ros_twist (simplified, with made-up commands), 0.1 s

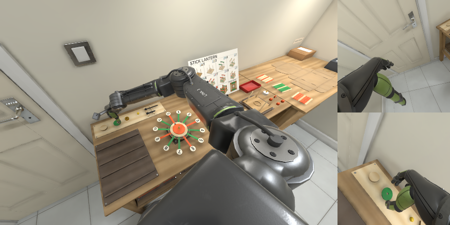R 626 -118 48, 2 0 -100, 99 13 2, 54, tips 15 12 124, 23 81 125, 6 81 125, -10 40 66, -21 39 59. L 325 494 344, 0 0 -100, -100 0 0, 96, tips 15 12 123, 21 -106 124, 4 -106 125, -13 -107 122, -28 -104 102. Base. Head -41 48. Camera 82 -50 606, 50 -44 -74, -66 -75 0

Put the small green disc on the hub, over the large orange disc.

right_twist: {linear: {x: 0.000, y: 0.000, z: -0.030}, angular: {x: 0.00, y: 0.00, z: 0.00}}
right_gripper: {position: 0.054}
right_thumb: {thumb_x: 0.000, thumb_y: 0.000, thumb_z: 0.000}
right_index: {index_x: 0.000, index_y: 0.000, index_z: 0.000}
right_middle: {middle_x: 0.000, middle_y: 0.000, middle_z: 0.000}
right_ring: {ring_x: 0.000, ring_y: 0.000, ring_z: 0.000}
right_little: {little_x: 0.000, little_y: 0.000, little_z: 0.000}
left_twist: {linear: {x: 0.000, y: 0.000, z: 0.000}, angular: {x: 0.00, y: 0.00, z: 0.00}}
left_gripper: {position: 0.096}
left_thumb: {thumb_x: 0.000, thumb_y: 0.000, thumb_z: 0.000}
left_index: {index_x: 0.000, index_y: 0.000, index_z: 0.000}
left_middle: {middle_x: 0.000, middle_y: 0.000, middle_z: 0.000}
left_ring: {ring_x: 0.000, ring_y: 0.000, ring_z: 0.000}
left_little: {little_x: 0.000, little_y: 0.000, little_z: 0.000}
cmd_vel: {linear: {x: 0.000, y: 0.000}, angular: {z: 0.00}}
head: {pan: 0.00, tilt: 0.00}
